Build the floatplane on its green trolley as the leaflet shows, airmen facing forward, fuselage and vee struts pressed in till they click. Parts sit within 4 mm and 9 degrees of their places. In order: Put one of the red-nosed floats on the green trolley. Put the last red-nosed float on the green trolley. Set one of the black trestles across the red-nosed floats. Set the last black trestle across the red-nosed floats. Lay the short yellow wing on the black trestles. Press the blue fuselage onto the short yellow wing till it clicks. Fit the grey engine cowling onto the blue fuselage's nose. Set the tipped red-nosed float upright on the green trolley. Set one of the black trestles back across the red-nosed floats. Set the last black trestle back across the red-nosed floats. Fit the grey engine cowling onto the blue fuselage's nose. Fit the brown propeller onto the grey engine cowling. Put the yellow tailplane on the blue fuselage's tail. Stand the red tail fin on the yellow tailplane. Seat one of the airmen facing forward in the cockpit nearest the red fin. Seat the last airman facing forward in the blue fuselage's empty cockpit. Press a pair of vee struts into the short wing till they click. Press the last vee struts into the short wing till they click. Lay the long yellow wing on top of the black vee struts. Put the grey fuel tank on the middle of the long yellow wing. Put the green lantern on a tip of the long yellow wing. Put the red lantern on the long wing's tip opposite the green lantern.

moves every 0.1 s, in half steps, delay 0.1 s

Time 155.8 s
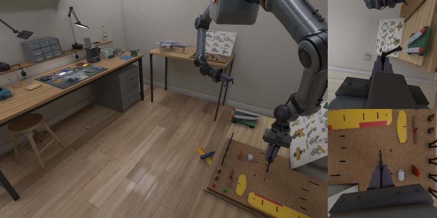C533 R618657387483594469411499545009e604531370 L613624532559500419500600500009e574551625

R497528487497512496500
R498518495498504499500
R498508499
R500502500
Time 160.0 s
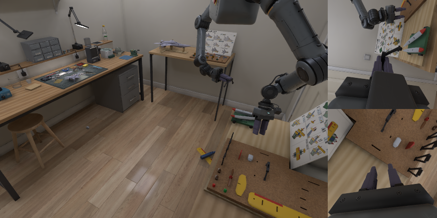C533 R626654437488592462409474468033e633552401 L613624532559500419500600500009e574551624

R513502603501448521500e591506631
R512502605501448521500e577496640
R511502606500448522500e565486647
R513502607502448523500e550478653
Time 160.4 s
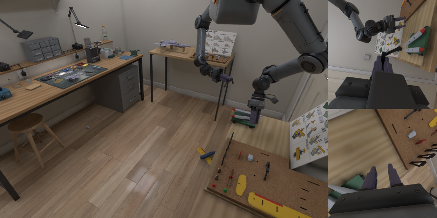C533 R628654457489590458430463439033e647552424 L613624532559500419500600500009e574551625

R512502605502448523500e532474650
R512502600500450522500e507484633
R511502593501454521500e485496609
R508506573501464516500
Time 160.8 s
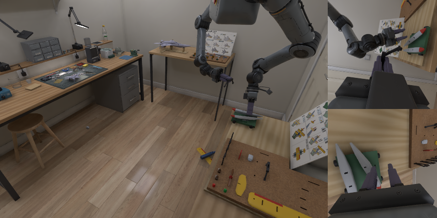C533 R632655482491588454470453417033e653547461 L613624532559500419500600500009e574551625

R506510550499476511500
R502512528499488506500e481512529
R501512512501494503500e487512509
hold
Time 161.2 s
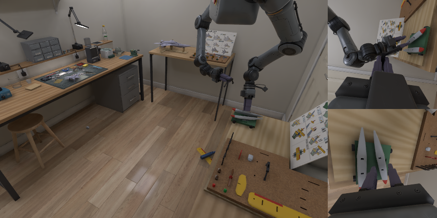C533 R632657489492587452483452414033e649549469 L613624532559500419500600500009e574551625

R499502502
L500500500
hold
R501502498
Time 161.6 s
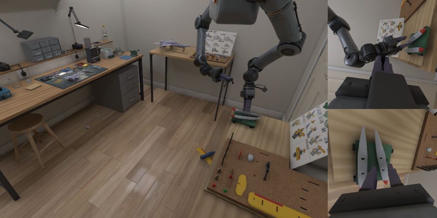C533 R632658490492588452484452414033e649549470 L613624532559500419500600500009e574551624

R499512493504502502500
R497524487506504501500
R496532482
R497534480
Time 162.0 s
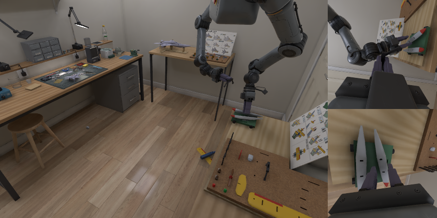C533 R632662487491589455483454413033e648551467 L613624532559500419500600500009e574551625

R498526486e488518485
R498516490e488518483
hold
R500502500
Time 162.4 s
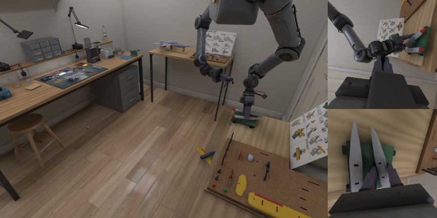C533 R631666485491589455483454413033e646554465 L613624532559500419500600500009e574551625

hold
R500500500500500500467
hold
hold
hold
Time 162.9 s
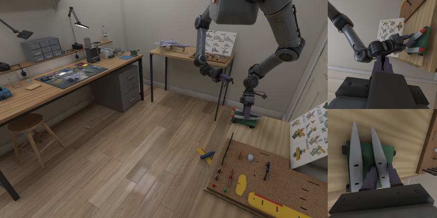C533 R631667485491589455483454413033e646554464 L613624532559500419500600500009e574551625

hold
hold
hold
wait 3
R500486500
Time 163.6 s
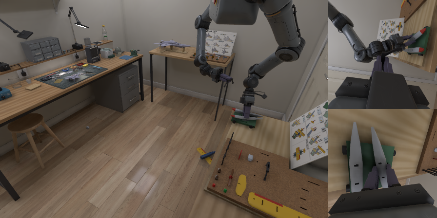C533 R631666485491589455483454413025e646554464 L613624532559500419500600500009e574551625

R498472499505502498500
R496474494517508493500
R495482488530514486500
R490494488540518482500
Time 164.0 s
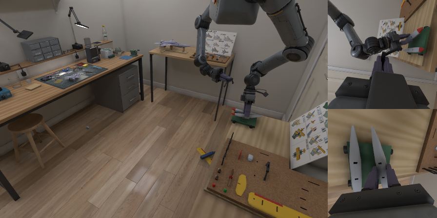C533 R631662484494593464477463410025e650552457 L613624532559500419500600500009e574551625

R488500489547522481500e499492352
R486502488549522482500e473496336
R486502488548522484500e453494340
R489504490542520488500e450492372
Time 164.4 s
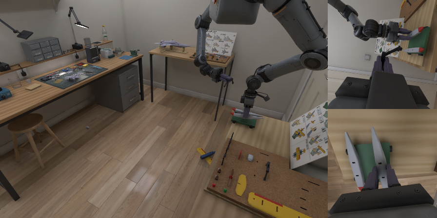C533 R628661482504600498460499409025e650550427 L613624532559500419500600500009e574551625

R496508491533514492500e455494412
R499512497521508495500e464502451
R498514499e477508479
R500510500503500499500
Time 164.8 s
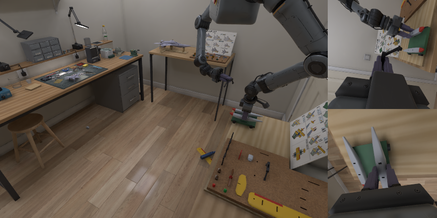C533 R627663480510598517451520415025e641549407 L613624532559500419500600500009e574551625

hold
hold
hold
hold
hold
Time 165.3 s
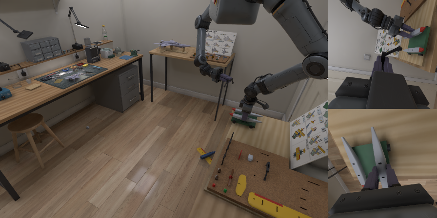C533 R627664480510598518452520415025e639550406 L613624532559500419500600500009e574551625

R498504499501500498500e491506495
R498508499e485508495
R498510499e483510494
R502510501e485510495
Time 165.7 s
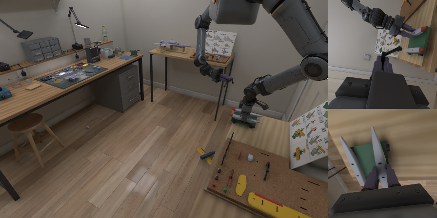C533 R627665480511598518452521415025e638551405 L613624532559500419500600500009e574551625

R500510500
R500510500
R500508500
hold
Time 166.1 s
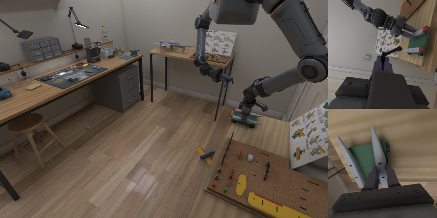C533 R627667480511598518452521415025e636553405 L613624532559500419500600500009e574551625

hold
R500502500500500500510
R500502500500500500508
hold
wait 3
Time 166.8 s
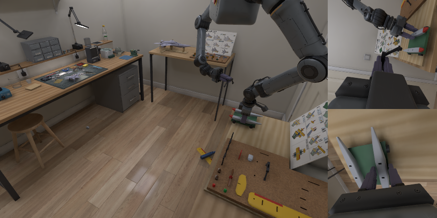C533 R627668480511598518452521415035e636553405 L613624532559500419500600500009e574551625

hold
hold
hold
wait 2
R497484496
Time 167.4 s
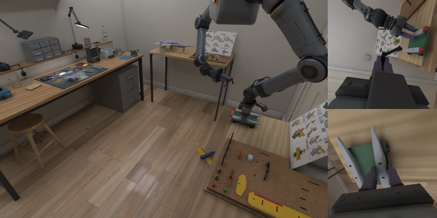C533 R627668480511598518452521415033e636553405 L613624532559500419500600500009e574551625

R496468489500502500500
R496466469501512503500
R493474447499522506489
R491484424500536509500
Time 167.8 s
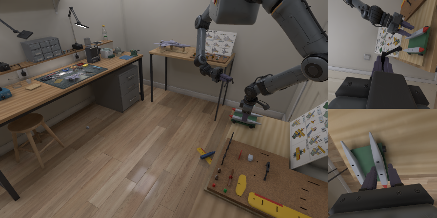C533 R626662475510598518446521418033e635550400 L613624532559500419500600500009e574551625

R492492413499542511500
R494498441499528506500e477476461
R497500483 Le482494495
Le471490495
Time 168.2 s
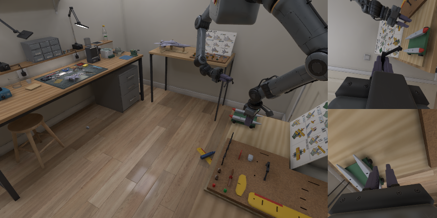C533 R625660461509598515428517433022e628544388 L613624532559500419500600500009e574551625

R500500500 Le473492495
R497498470498514504500 L503506490500498500500
R495496426498536508500 L508514479500494500500
R490496396497548510500 L516524459500488500500
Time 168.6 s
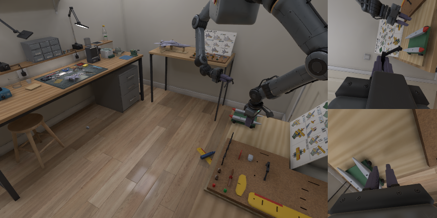C533 R624660457508599514422515439022e627543387 L614625531560500420500600500009e569550623

R488496391497550510500 L523536442500482500500
R492494393498552508500e455454452 L526546430500478500500
R492494393498552508500 L531550426500476500500
R492494393496552507500 L533550422500476500500
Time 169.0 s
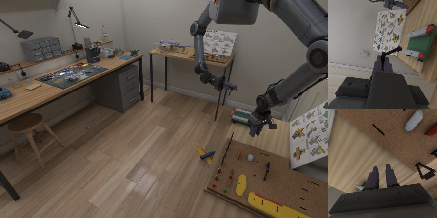C533 R622658430505599509403507479022e613531372 L620635516572499431501600499009e563562601

R489496394495552509500 L531550421500476500500
R491496394496552507500 L531552426500474500500
R492494393496552504500 L530550428500476500500
R490494396495550506500 L523544437500480500500
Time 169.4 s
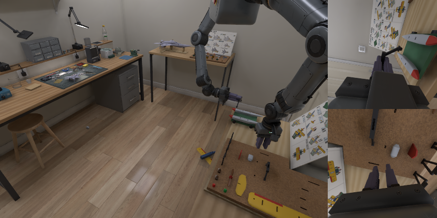C533 R619657406503600504402502519022e603522366 L627646499584498446502600499009e565570570

R492496404496546504500 L515538456501486503500
R495500421496538503500e488478492 L509530478501492503500
R493504443496528503500 L504520493
R499508466497518501500 L501512498
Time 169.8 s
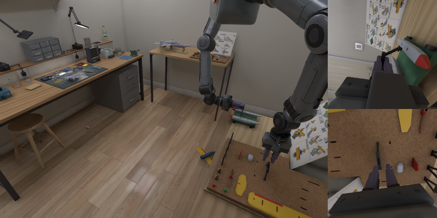C533 R618657389501600501411500545022e600517364 L629652492588499452501600499009e570572555

R496512485499508502500
R500510496
R501504498
hold
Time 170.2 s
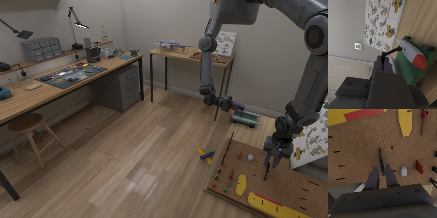C533 R618659386500600500414500550022e600518364 L629653492588499452501600499009e572572552

hold
hold
Le490500511
R500500500500502500500 Le486498515
hold
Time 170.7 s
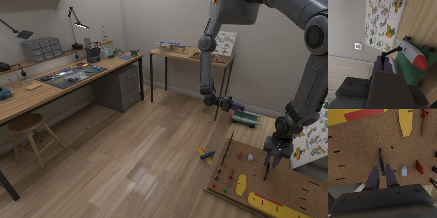C533 R618659386500600500414500550022e600518364 L629653492588499452501600499009e572572553

Le493498510
hold
hold
hold
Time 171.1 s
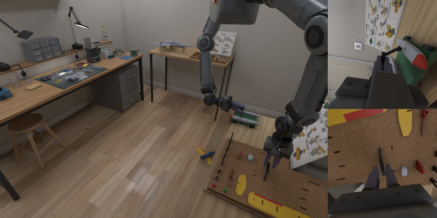C533 R618659386500600500414500551022e600518364 L629653492588499452501600499009e570572555

L500504500
L497508501
L498510499
L500510500e520506497
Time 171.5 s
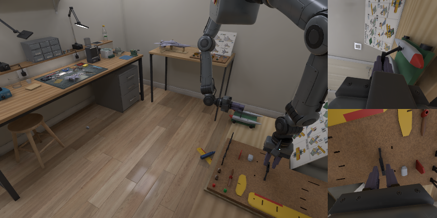C533 R618659386500600500414500551022e600518364 L628654492588499452501600499009e571572554

L502510501
L501512503
L499512502
hold
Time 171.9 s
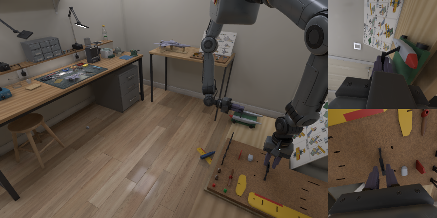C533 R618659386500600500414500551022e600518364 L629656492587499452501600499009e576573553

hold
hold
R500516500 L499500502500500500513
R499530502
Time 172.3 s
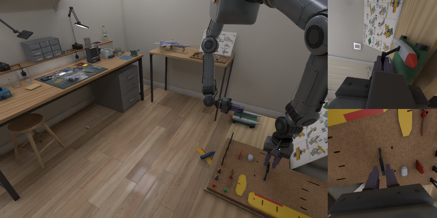C533 R618659386500600500414500551022e600518364 L629656492587499452501600499009e577573553

R498528504
R500518500
R500510500
R500504500
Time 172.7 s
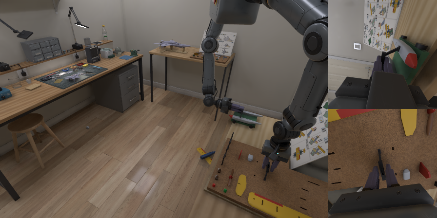C533 R618664386500600500414500551022e602522366 L629656492587498451501600499009e577573553

hold
R500500500500500500478
hold
hold
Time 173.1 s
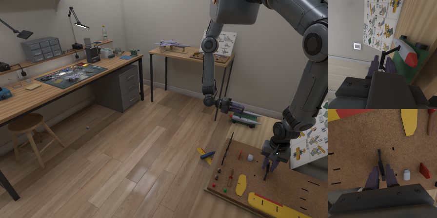C533 R618665386500600500414500551022e603523367 L629656493587499451501600499022e576573553

hold
hold
hold
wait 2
R501480503 L494502504
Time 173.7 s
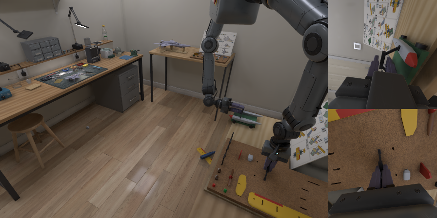C533 R618665386500600500414500551009e603523367 L629656492587499452501600499022e576573553

R502462510 L487502507
R508456538 L477500511
R513462567 L470498519502500501500
R514476583 L467490535504504504500
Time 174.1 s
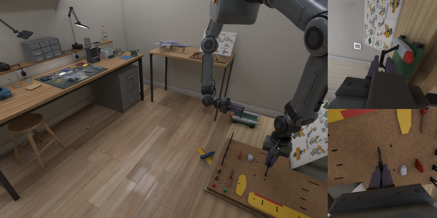C533 R619658389500600500414500551009e600518365 L626657494587499451501600499022e575573553

R515490586500498500500 L465480547507508508500
R517498587e535528515 L465470556510514512500
R517498587e541534521 L473460562512518515500e404444588
R519498590e541538525 L479452568514520516500
